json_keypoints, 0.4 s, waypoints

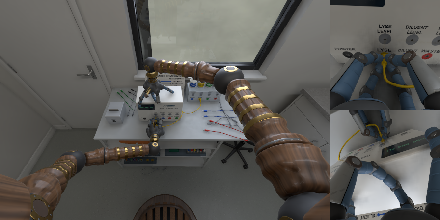R 778 74 1054, 1 -2 -100, 90 44 0, 0, tips 0 -10 155, 116 0 177, 0 7 155, -144 0 159. L 721 72 874, 95 0 -30, 22 -68 70, 6, tips 0 12 177, 14 -5 178, -3 -14 179, -11 2 178. Base. Head 0 50. Camera 112 1 1742, 64 0 -77, 0 -100 0
{"right": {"points": [776.8, 76.3, 1174.0, 769.1, 70.1, 1054.0, 787.1, 78.9, 1054.0], "thumb": [0.0, -9.5, 154.6], "index": [115.7, 0.1, 176.8], "middle": [0.1, 6.7, 154.6], "ring": [-144.3, 0.1, 158.8]}, "left": {"points": [606.8, 71.9, 909.8, 724.1, 63.5, 883.0, 718.4, 81.2, 864.9], "thumb": [0.0, 11.6, 176.9], "index": [13.9, -5.1, 177.7], "middle": [-3.1, -13.9, 178.5], "ring": [-11.5, 1.8, 178.0]}, "base": [0.0, 0.0, 0.000], "head": [0.001, 0.874]}

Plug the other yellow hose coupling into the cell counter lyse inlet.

{"right": {"points": [778.3, 65.3, 1222.0, 758.9, 56.3, 1102.0, 797.4, 74.7, 1102.0], "thumb": [0.0, -21.0, 162.8], "index": [143.0, 0.1, 160.0], "middle": [0.1, 20.8, 162.9], "ring": [-145.5, 0.1, 157.5]}, "left": {"points": [603.0, 71.9, 909.7, 726.2, 45.7, 900.5, 708.2, 99.5, 845.3], "thumb": [0.0, 40.9, 178.9], "index": [41.5, 0.5, 178.6], "middle": [0.3, -41.0, 178.7], "ring": [-41.1, -0.4, 178.8]}}
